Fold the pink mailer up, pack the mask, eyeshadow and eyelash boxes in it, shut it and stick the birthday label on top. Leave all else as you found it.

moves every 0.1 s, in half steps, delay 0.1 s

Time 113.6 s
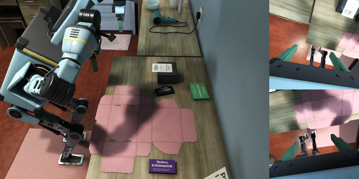C544 R451657459499600500499500400110e427634394 L474662551500600500500500400110e436635612

hold
R500496500e510506502 L500496500e504504500
R498484501e522512505 L498484501e514510498
R498472501e516496506 L498470501e517504494
R500460500e503472505 L500460500e516494491
R497450499499500498500e496458506 L499450498e508476490
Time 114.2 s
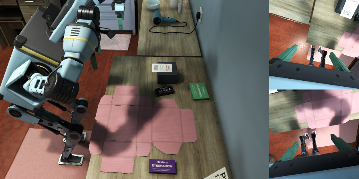C544 R451651459499600500499500400110e430632395 L473656552500600500500500400110e439635611

R498448501e494454505 L497448499e498460492
R500456500e493456503 L500456500e494458496
R502460499e494460501 L500460500499500498500e495460498
R502460499e494460501 L500460500e493460499
R500460500e494460501 L500460500e494460496
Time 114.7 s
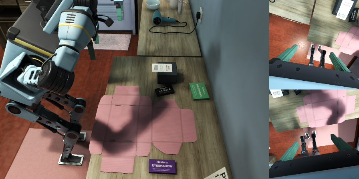C544 R451638459500600500499500400110e428620396 L473643551501600499500499400110e438624610

R498460501e494460501 L500460500e496460495
R500460500e494458501 L500460500e496458495
R500460500e494458501 L500460500e494458496
R500458500e495460503 L500460500e496458495
R500460500e495460503 L500462500e496460495
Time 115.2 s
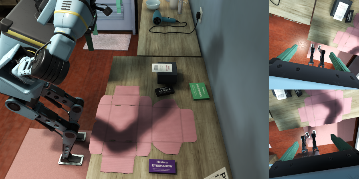C544 R451627459500600500499500400110e426609397 L473632551500600499500499400110e437613609

R503466501e496462500 L502466499e497462497
R503478501e497468497 L503478501501500502500e496466500
R503492501501500502500e498484496
R502502499 L503502501
hold
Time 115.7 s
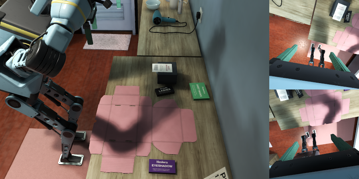C544 R451622460499600500499500400110e425603396 L473627552499600500500500400110e436606609

hold
hold
hold
R500498500 B500498500
B500495499
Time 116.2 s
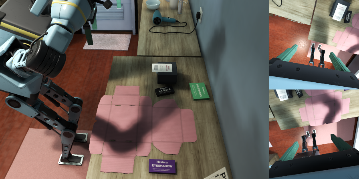C544 R451622459499600500499500400110e426603396 L474627552500600500500500400110e436607609

B501491499
B501487499
B501483498
B501479498
B502475498
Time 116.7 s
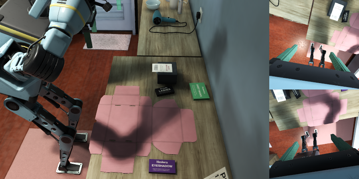C544 R451622451499600500498500400110e425603388 L474627543500600499500499400110e437607600

B502472497
B502470496
B502468496
B502466497
B502464497
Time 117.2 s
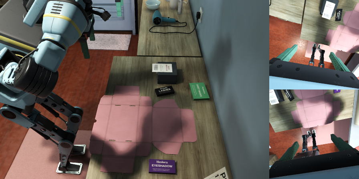C544 R451622433499600500497500400110e425603370 L476627525500600500498500400110e439607582

B503462496
B503462496
B502462496
B502462496
B502463496
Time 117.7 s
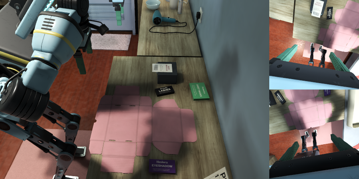C544 R451622411499600500496500400110e424603348 L477627502500600500497500400110e442607560

B502465496
B502466496
B502468497
B502471497
B502474497
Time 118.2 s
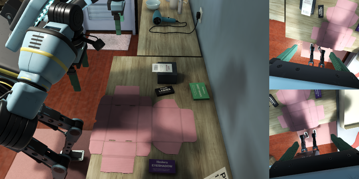C544 R451622393499600500495500400110e423603332 L478627483500600500496500400110e443607544

B502477497
B502480498
B501484499
B500488499
B500492499
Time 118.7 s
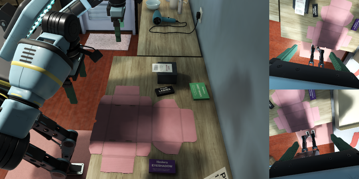C544 R451622381499600500494500400110e422603320 L479627471500600500495500400110e444607532

L499500503
hold
hold
hold
hold
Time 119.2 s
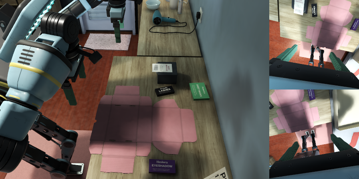C544 R451622380499600500494500400110e422603318 L478627470500600500495500400110e444607529

hold
hold
L504502500499500498500
L508504498498500496500
L512508497497502493500
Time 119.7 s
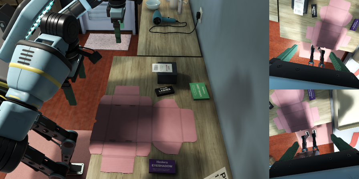C544 R451622379499600500494500400110e422603318 L479627470501600499495499400110e444607530

L518510496496502491500
L524512495495502489500
L529514496493504485500e496504511
L535514495492506484500e493502514
L538514496493506479500
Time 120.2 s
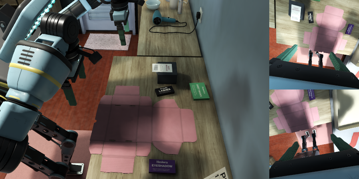C544 R451622379499600500494500400110e422603318 L486631469513599493491495401110e444608532

L541516494494508477500
L548516493493510475500e497514517
L552512494493512470500e493510519
L553512495494514468500e494514520
L555510495493516466500e494514520
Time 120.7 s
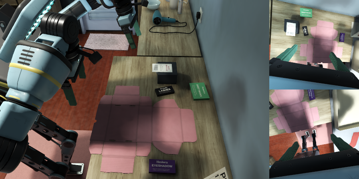C544 R451622379499600500494500400110e422603318 L498634467534593486481492402110e443611535

L555506495494518463500e493518523
L555502495497520460500e491518524
L551498492500522456500e491520524
L549494491501526455500e489518525
L542490487502530453500e488518526
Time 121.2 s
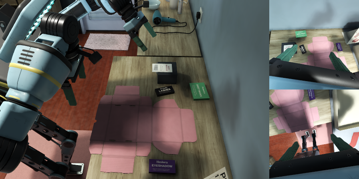C544 R451622379499600500494500400110e422603318 L514635465563572473458502409110e441617543

L535484486505532449500e485520529
L525482482509534447500e487526528
L514478478510536445500e486524526
L503478472513538443500e482520528
L489474467518542439500e483520525
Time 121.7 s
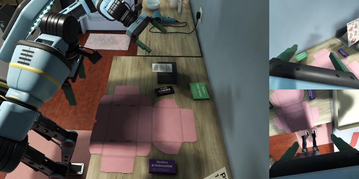C544 R451622379499600500494500400110e422603318 L519630459579539453440537429110e437622550

L473472462521544435500e483522525
L457470458524546432500e484522523
L442474454528548428500e485522520
L427480452531548424500e486518517
L415488453533548423500
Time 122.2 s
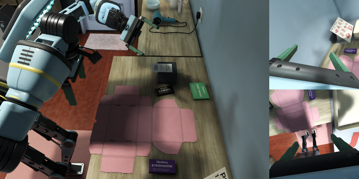C544 R451622379499600500494500400110e422603318 L509624449568507427454582465110e433627555

L404494454534548421500
L399510458534546421500
L396520464534546421500
L394534472534546421500
L394548480535546422500e495514509
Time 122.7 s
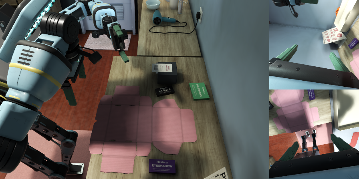C544 R451622379499600500494500400110e422603318 L481625438530497405520598503110e430630558

L398560490534546425500e493512508
L405572500535546427500e494508507
L412580510533548428500
L421586519533548432500
L430590530533548434500
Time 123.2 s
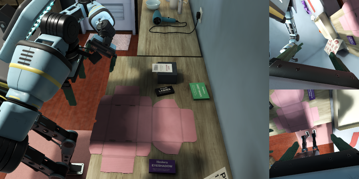C544 R451622379499600500494500400110e422603318 L455644437491521403581558505110e428634561

Re500498500 L441594538534546436500e494508505
L453594546534546440500e493512508
L464592552534546445500e495508504
L476586557534544449500e496504502
L484580560535542451500e496504502
